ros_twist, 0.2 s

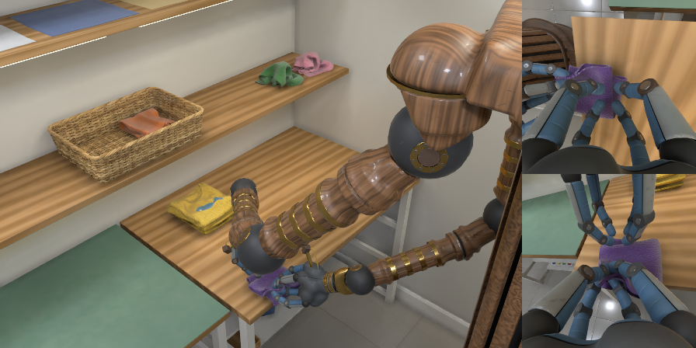R 537 106 48, 84 27 -47, -24 -60 -76, 2, tips 0 -7 180, 12 0 180, -7 15 180, -20 -1 180. L 632 98 59, -16 0 -99, 65 75 -11, 32, tips 0 27 180, 24 1 178, 0 -24 179, -24 -3 179. Base. Camera -210 918 1196, 59 -59 -55, -72 -69 -3

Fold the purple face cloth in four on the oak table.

right_twist: {linear: {x: 0.000, y: 0.000, z: 0.000}, angular: {x: 0.00, y: 0.00, z: 0.00}}
right_gripper: {position: 0.000}
right_thumb: {thumb_x: 0.000, thumb_y: -0.021, thumb_z: 0.018}
right_index: {index_x: 0.028, index_y: 0.000, index_z: 0.028}
right_middle: {middle_x: 0.002, middle_y: 0.030, middle_z: 0.028}
right_ring: {ring_x: -0.028, ring_y: 0.000, ring_z: 0.028}
left_twist: {linear: {x: -0.002, y: 0.042, z: 0.016}, angular: {x: -0.02, y: 0.12, z: -0.10}}
left_gripper: {position: 0.038}
left_thumb: {thumb_x: 0.000, thumb_y: -0.006, thumb_z: -0.002}
left_index: {index_x: 0.000, index_y: 0.000, index_z: 0.000}
left_middle: {middle_x: -0.002, middle_y: 0.006, middle_z: 0.001}
left_ring: {ring_x: 0.000, ring_y: 0.000, ring_z: 0.000}
cmd_vel: {linear: {x: 0.000, y: 0.000}, angular: {z: 0.00}}
